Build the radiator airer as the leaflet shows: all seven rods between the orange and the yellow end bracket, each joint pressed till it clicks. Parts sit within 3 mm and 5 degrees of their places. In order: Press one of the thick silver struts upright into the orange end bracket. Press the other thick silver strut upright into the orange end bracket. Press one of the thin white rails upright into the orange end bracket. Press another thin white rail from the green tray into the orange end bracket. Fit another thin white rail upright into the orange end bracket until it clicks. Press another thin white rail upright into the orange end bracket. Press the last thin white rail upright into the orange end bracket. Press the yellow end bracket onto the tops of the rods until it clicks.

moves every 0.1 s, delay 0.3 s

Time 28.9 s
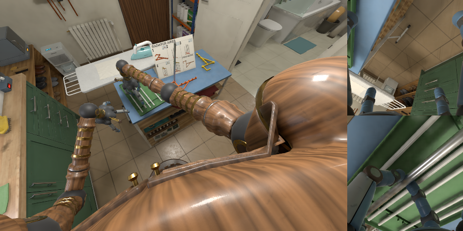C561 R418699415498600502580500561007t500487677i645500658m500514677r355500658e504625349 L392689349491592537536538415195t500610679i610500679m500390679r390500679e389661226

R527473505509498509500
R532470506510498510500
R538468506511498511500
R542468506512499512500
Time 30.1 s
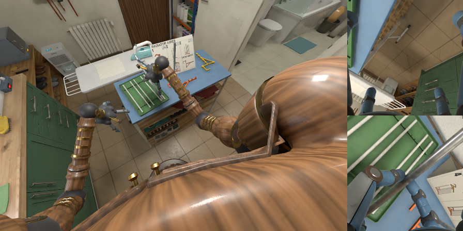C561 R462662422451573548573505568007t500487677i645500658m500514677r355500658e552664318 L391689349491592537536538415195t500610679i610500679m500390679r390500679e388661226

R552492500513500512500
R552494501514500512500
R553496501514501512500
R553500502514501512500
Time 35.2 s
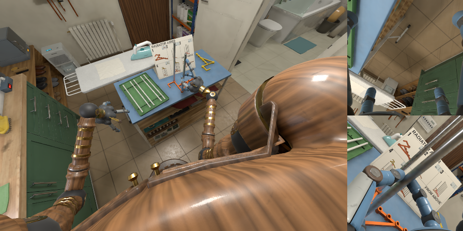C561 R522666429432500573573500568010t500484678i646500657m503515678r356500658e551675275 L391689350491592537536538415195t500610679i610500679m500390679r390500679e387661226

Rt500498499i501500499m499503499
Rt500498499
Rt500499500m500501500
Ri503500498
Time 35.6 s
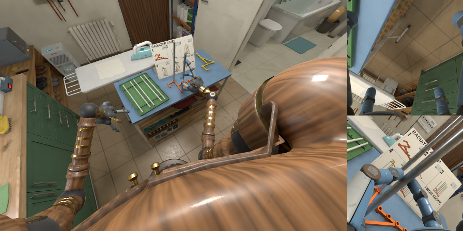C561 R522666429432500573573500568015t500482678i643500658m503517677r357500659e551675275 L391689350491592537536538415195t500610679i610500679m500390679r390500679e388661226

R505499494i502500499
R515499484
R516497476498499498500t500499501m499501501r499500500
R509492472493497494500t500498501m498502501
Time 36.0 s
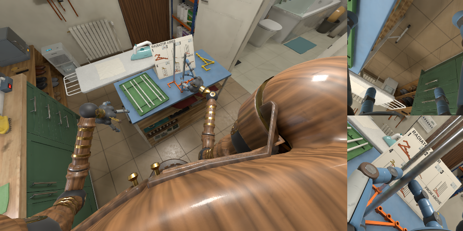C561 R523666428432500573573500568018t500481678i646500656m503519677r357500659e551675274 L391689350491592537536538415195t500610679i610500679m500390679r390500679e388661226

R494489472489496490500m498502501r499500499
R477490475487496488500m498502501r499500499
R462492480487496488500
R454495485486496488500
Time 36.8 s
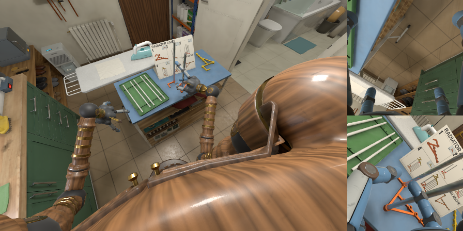C561 R504663410433543560568503574018t500481678i646500657m500519679r354500657e548675271 L391690350491592537536538415195t500610679i610500679m500390679r390500679e388661227

R454512514487500488500t500514492i496500504m500480488r504500504
R456515519487500488500t500500501i500500499m500502501r500500499
R460517523487501488500t500507496i500500499m500490494r503500502e506480570
R463519525487501487500t500494505i503500497m500510507r498500498
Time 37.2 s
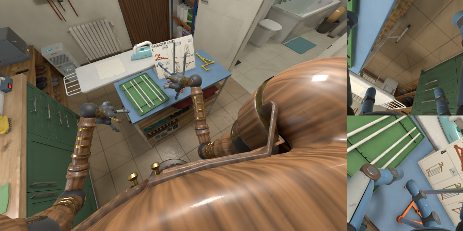C561 R485668414442563551568505573002t500488675i643500660m500510674r355500659e552673290 L391689350491592537536538415195t500610679i610500679m500390679r390500679e388661226

R468521527487501487500t500502499i500500501m500496498r501500501
R469522528487502488500t500494504i502500498m500509506r497500498
R473522529488503488500i501500499m500506503
R478522527488502488500
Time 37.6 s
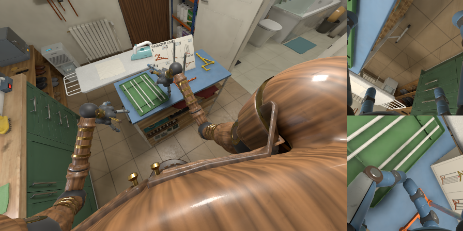C561 R468678424457583537571505571003t500488677i645500658m500511676r356500659e552663320 L391690350490592537536538415195t500610679i610500679m500390679r390500679e388661226

R482521524488502488500
R486520521489503489500
R488519518490503490500
R492518513491503490500
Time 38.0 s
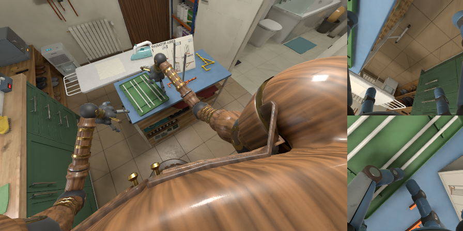C561 R458689436476595521574504567013t500484679i646500657m500516678r353500657e541646343 L391690349490592537536538415195t500610679i610500679m500390679r390500679e388661225

R494516509491503491500
R496513506492502492500
R498509503494502493500
R500505500496502495500
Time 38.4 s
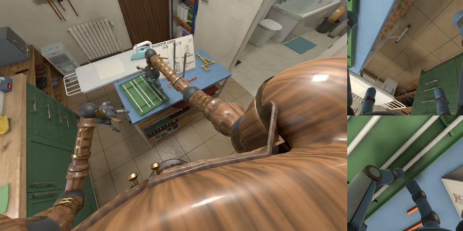C561 R455697442492599507578502562013t500484679i646500657m500516679r354500657e525629355 L391690349491592537536538415195t500610679i610500679m500390679r390500679e388661225

hold
hold
R503500498
hold
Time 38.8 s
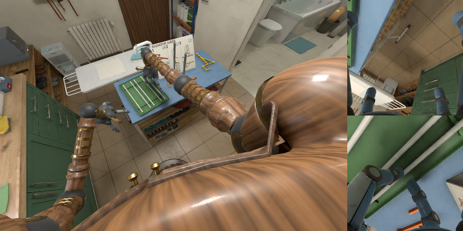C561 R454700443500600500580500560013t500484679i646500657m500516679r354500657e516618359 L392690349491592537536538415195t500610679i610500679m500390679r390500679e389661225

R502504499
R503511499
R503515499
R503513498
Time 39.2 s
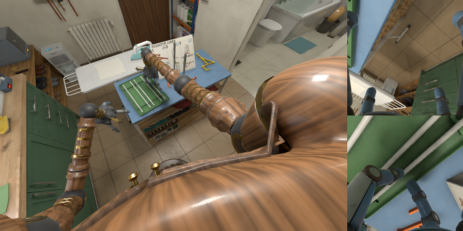C561 R454701443500600500580500560013t500484679i646500657m500516679r354500657e516619359 L391690349491592537536538415195t500610679i610500679m500390679r390500679e388661225

R502510498
R502510498
R501507498
hold
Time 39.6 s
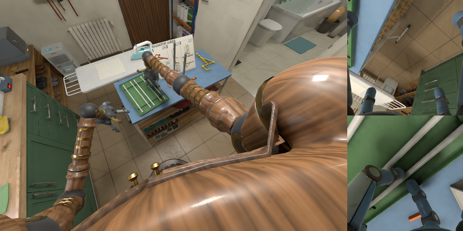C561 R455708443500600500580500560013t500484679i646500657m500516679r354500657e514618359 L391690349491592537536538415195t500610679i610500679m500390679r390500679e388661225

Rm500503502
R503502499t500504501m500498502
hold
Rt500505500m500496500
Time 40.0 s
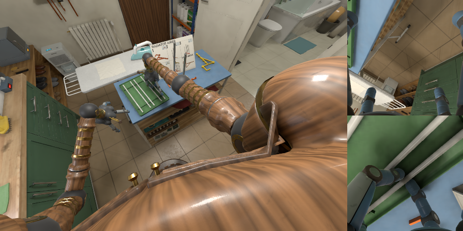C561 R454709444500600500580500560010t500485678i646500657m500514678r354500657e513618359 L391690349491592538536538415195t500610679i610500679m500390679r390500679e388661226

Rt500505496i499500501m501492495r501500501
Rt500515489i495500505m501478484r504500504
Rt500524482i492500506m500466473r508500507
Rt500525482i492500506m500464472r509500507
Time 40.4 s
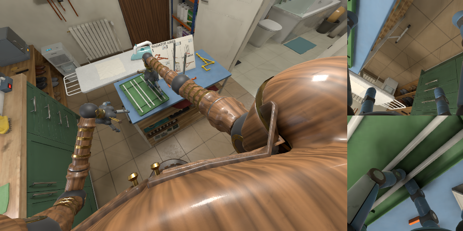C561 R454709444500600500580500560005t500488679i646500657m500513679r354500657e513617359 L391690350491592538536538415195t500610679i610500679m500390679r390500679e388661226

Ri492500506m500465473r509500507
Ri492500506
Rr508500506
hold
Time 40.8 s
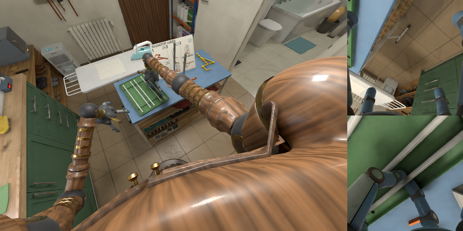C561 R455709444500600500580500560002t500489677i641500662m500511677r359500662e513617359 L391690349491592537536538415195t500610679i610500679m500390679r390500679e388661226

hold
R503486498t500529478m500459464
R503473498501500500500t500530476m500457461
R504472497503500503500t500531476e522514500
R506478493505500505500
R508481493506500507500
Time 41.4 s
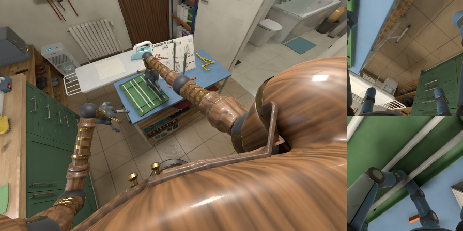C561 R455704443500600501580500560002t500490677i640500662m500511677r360500662e517620358 L392690349491592537536538415195t500610679i610500679m500390679r390500679e388661225

R508482492506500508500
R512480488506500508500
R516477484506500508500
R520476482507500509500
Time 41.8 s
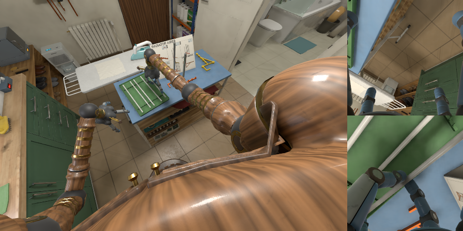C561 R457695441490599510580502561002t500490677i640500662m500511677r360500662e530633354 L391689349491592537536538415195t500610679i610500679m500390679r390500679e388661225

R525474478508499510500
R530472474508499511500
R535471472508498511500e529531461
R538472470508498511500e526529458
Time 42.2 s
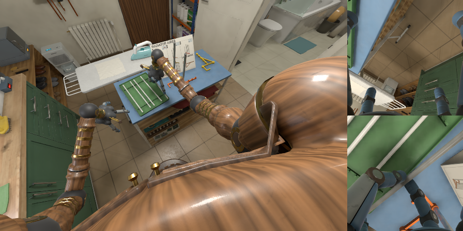C561 R465685434477595521579506562002t500490677i640500662m500511677r360500662e544648341 L391690349491592537536538415195t500610679i610500679m500390679r390500679e388661225

R540473470508498511500e520527455
R540474471508497511500e515524454
R542475472508496510500
R544476473508496510500
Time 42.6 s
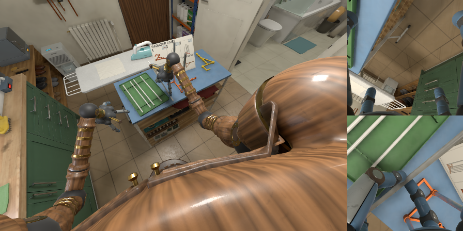C561 R480672422460586532576511565002t500490677i640500662m500511677r360500662e555662321 L391689349491592537536538415195t500610679i610500679m500390679r390500679e388661226

R545477475508496511500
R546478477509496511500
R548479480509495511500
R550480483509494512500
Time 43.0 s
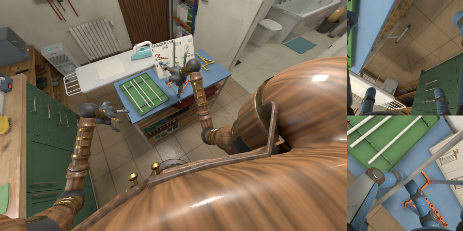C561 R498661411445573540570513570002t500490677i640500662m500511677r360500662e558671301 L391689350491592537536538415195t500610679i610500679m500390679r390500679e388661226

R550481489510493513500
R549483496511493514500
R546486505511492514500
R541490514511492513500
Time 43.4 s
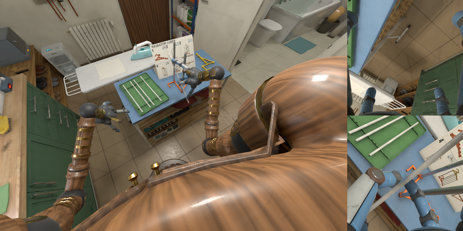C561 R518652405430556545561514578002t500490677i640500662m500511677r360500662e558673289 L391689350491592537536538415195t500610679i610500679m500390679r390500679e388661226

R533493525511492513500
R525497534511492513500
R514501543510492512500
R504505549510493511500e523484538
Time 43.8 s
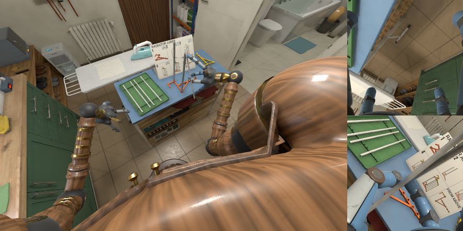C561 R535647411415532543548511587002t500490677i640500662m500511677r360500662e565672293 L391689350491592537536538415195t500610679i610500679m500390679r390500679e387661226

R493509551509495509500
R484512549507496507500
R475515543505496506500
R469517537504498505500
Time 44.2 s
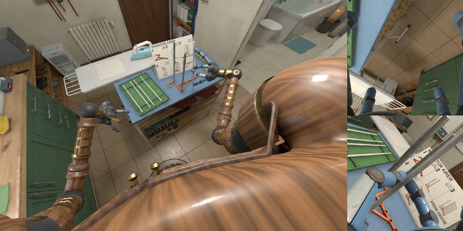C561 R537649432407510535536505593002t500490677i640500662m500511677r360500662e574665309 L391690350490592537536538415195t500610679i610500679m500390679r390500679e387661226

R469517527503499502500
R473514516502500500500
R483508506
R492503500
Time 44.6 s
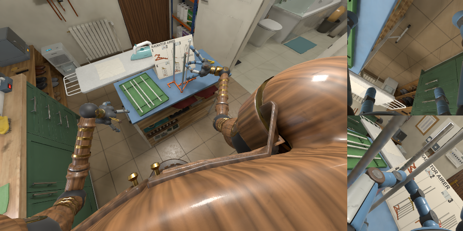C561 R526655448405500530530501595002t500490677i640500662m500511677r360500662e574658324 L391690349490592537536538415195t500610679i610500679m500390679r390500679e387661225

hold
hold
R499500498500500500500
R499501499
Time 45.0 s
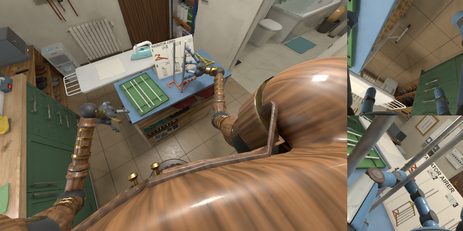C561 R522658451405500531531500595002t500490677i640500662m500511677r360500662e573658326 L391689349490592537536538415195t500610679i610500679m500390679r390500679e388661226

R498503499
R498503498
R497503498
R498504499t500530476m500456460
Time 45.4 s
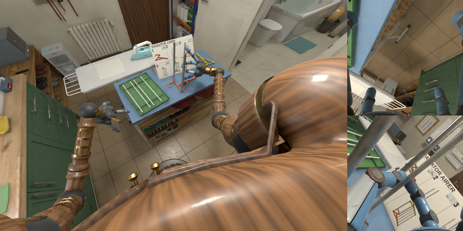C561 R522659451405500531531500595002t500490677i640500662m500511677r360500662e572658326 L391690349490592537536538415195t500610679i610500679m500390679r390500679e388661226

R499505499
R500504499
R499504498
R499504498
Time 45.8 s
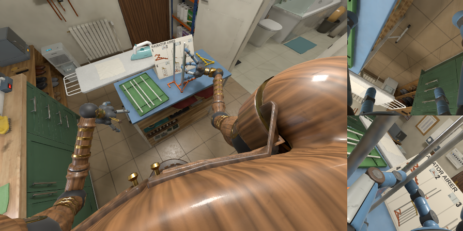C561 R521661451405500531531500595002t500490677i640500662m500511677r360500662e572658326 L391690349490592537536538415195t500610679i610500679m500390679r390500679e388661226

R500504498
R500504499
R499505499
R499504498
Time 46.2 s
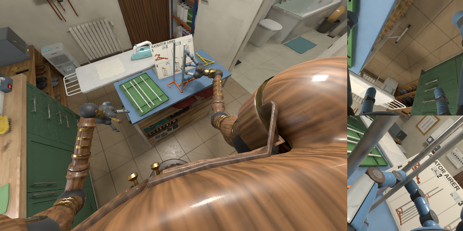C561 R521664451405500531531500595002t500490677i640500662m500511677r360500662e572658326 L391690349490592537536538415195t500610679i610500679m500390679r390500679e387661226

R500504498
R500506498
R500508499
R500510499
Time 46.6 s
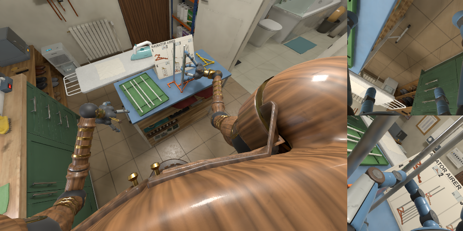C561 R521665451405500531531500595002t500490677i640500662m500511677r360500663e572658326 L391690350490592537536538415195t500610679i610500679m500390679r390500679e388661226

R499511498
R499513498t500531475r508500506
R500499499
Ri492500506r508500506
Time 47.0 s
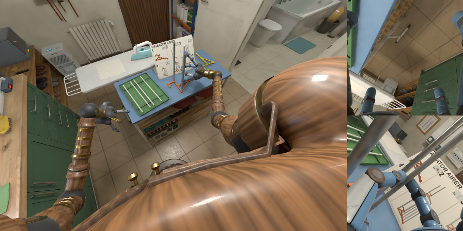C561 R521666452405501531531500595002t500490677i641500661m503511677r361500664e572657327 L391690350491592538536538415195t500610679i610500679m500390679r390500679e388661227

hold
hold
hold
hold
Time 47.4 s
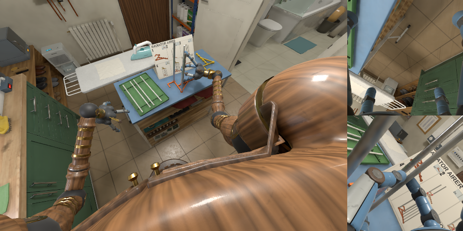C561 R521666451405501531531500595002t500490677i641500661m504511677r362500665e572657326 L391690350490592537536538415195t500610679i610500679m500390679r390500679e387661226

hold
Rt500527480i495500504m497461468r506500504
R499499498t500512493i497500502m499482489r503500502
Rt500499500i499500500m499500500r500500501
Ri500500501m500501500r501500501
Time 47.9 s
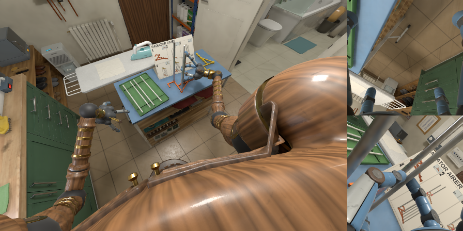C561 R521666451405501531531500595002t500489677i641500661m504511677r362501665e572658326 L391690349490592537536538415195t500610679i610500679m500390679r390500679e387661226

Rt500499499m500501499r501500501
Rt500499499m500501499r501500500
Rt500498499i499500500m500501499
Rr499500499
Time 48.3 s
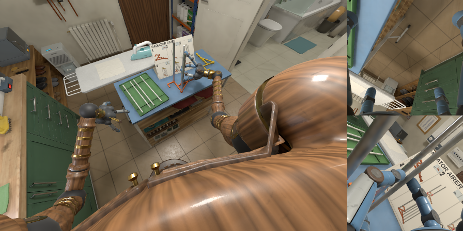C561 R521666451405501531531500595007t500487678i642500661m504514678r362501664e572658326 L391690349490592537536538415195t500610679i610500679m500390679r390500679e387661226

R500498498r498500498
R510498495r493500495
R524498491
R532495481499500498500t500499501i502500499m499501501r494500495
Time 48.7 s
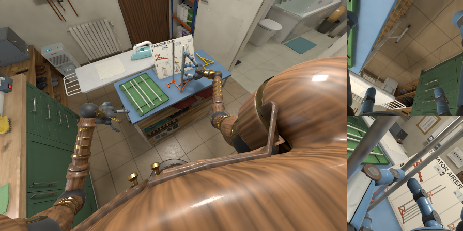C561 R521666450405501531531500595010t500485677i641500662m504515677r366501667e572658326 L391690349490592537536538415195t500610679i610500679m500390679r390500679e387661226

R533491470497499495500t500498501i503500498m497502501r495500496
R526489459495499493500t500498501i503500497m497503501r495499496
R516490451495499492500t500498501i503500498
R503493447494500491500r495500495
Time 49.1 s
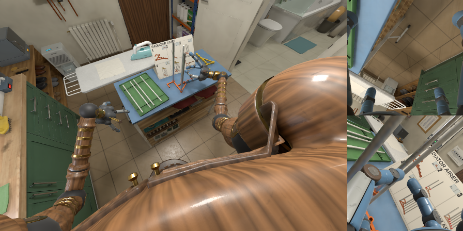C561 R533665443405505531531501595012t500484678i643500660m503516678r363501665e575660319 L391690349490592537536538415195t500610679i610500679m500390679r390500679e387661225

R492494447493500490500m499501501r496500496
R481497450492501489500r496500496
R471499455491502488500r497500497
R461502464491502486500
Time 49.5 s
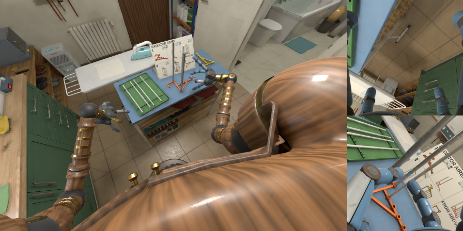C561 R536662421407521531533506594016t500482678i646500658m501518679r359500662e570669302 L391689350490592537536538415195t500610679i610500679m500390679r390500679e387661226

R454504473491503485500i501500499
R450507485490504486500r497500497
R448509494490504486500r494500494
R448510502491505486500i502500498
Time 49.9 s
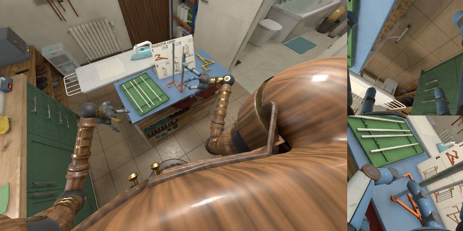C561 R521664406416544531540511591017t500482679i645500659m500519679r360500663e560673290 L391690350491592537536538415195t500610679i610500679m500390679r390500679e387661226

R449511509492505486500
R451512514492505486500e502492533
R452512517492505487500
R454513520492506487500
